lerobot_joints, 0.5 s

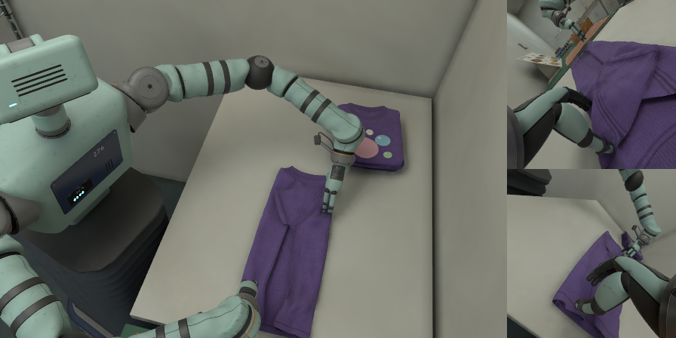R joints 78 32 -59 71 129 -86 -34, 528 -4 62, 0 0 -100, -28 96 0, 36, tips 13 15 105, 17 64 105, 4 64 106. L joints 60 72 -62 65 153 -75 -61, 546 388 18, 2 -5 -100, -31 95 -5, 69, tips 13 2 105, 18 -80 105, 3 -80 105. Torso joints 222. Base. Camera 736 -298 1018, -33 52 -79, 84 54 0
{"right_j1.pos": 78.0, "right_j2.pos": 32.0, "right_j3.pos": -59.0, "right_j4.pos": 71.0, "right_j5.pos": 129.4, "right_j6.pos": -85.9, "right_j7.pos": -34.5, "right_grip.pos": 45, "right_thumb_x.pos": 12.7, "right_thumb_y.pos": 14.9, "right_thumb_z.pos": 104.5, "right_index_x.pos": 17.5, "right_index_y.pos": 63.7, "right_index_z.pos": 105.4, "right_middle_x.pos": 3.5, "right_middle_y.pos": 63.6, "right_middle_z.pos": 105.5, "left_j1.pos": 60.3, "left_j2.pos": 72.5, "left_j3.pos": -62.5, "left_j4.pos": 64.7, "left_j5.pos": 153.1, "left_j6.pos": -75.3, "left_j7.pos": -61.4, "left_grip.pos": 85, "left_thumb_x.pos": 12.6, "left_thumb_y.pos": 1.7, "left_thumb_z.pos": 104.9, "left_index_x.pos": 18.0, "left_index_y.pos": -79.7, "left_index_z.pos": 105.5, "left_middle_x.pos": 3.1, "left_middle_y.pos": -79.7, "left_middle_z.pos": 105.3, "t1.pos": 222.2, "forward.pos": 0.0, "left.pos": 0.0, "turn_left.pos": 0.0}

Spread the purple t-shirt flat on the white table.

{"right_j1.pos": 78.0, "right_j2.pos": 31.9, "right_j3.pos": -59.0, "right_j4.pos": 70.9, "right_j5.pos": 129.4, "right_j6.pos": -85.9, "right_j7.pos": -34.5, "right_grip.pos": 45, "right_thumb_x.pos": 12.6, "right_thumb_y.pos": 15.2, "right_thumb_z.pos": 104.5, "right_index_x.pos": 17.5, "right_index_y.pos": 63.8, "right_index_z.pos": 105.4, "right_middle_x.pos": 3.5, "right_middle_y.pos": 64.3, "right_middle_z.pos": 105.6, "left_j1.pos": 59.8, "left_j2.pos": 72.4, "left_j3.pos": -62.1, "left_j4.pos": 63.8, "left_j5.pos": 153.6, "left_j6.pos": -75.9, "left_j7.pos": -62.1, "left_grip.pos": 100, "left_thumb_x.pos": 13.2, "left_thumb_y.pos": 11.4, "left_thumb_z.pos": 102.8, "left_index_x.pos": 17.5, "left_index_y.pos": -87.4, "left_index_z.pos": 105.0, "left_middle_x.pos": 3.1, "left_middle_y.pos": -85.7, "left_middle_z.pos": 105.3, "t1.pos": 222.1, "forward.pos": 0.0, "left.pos": 0.0, "turn_left.pos": 0.0}
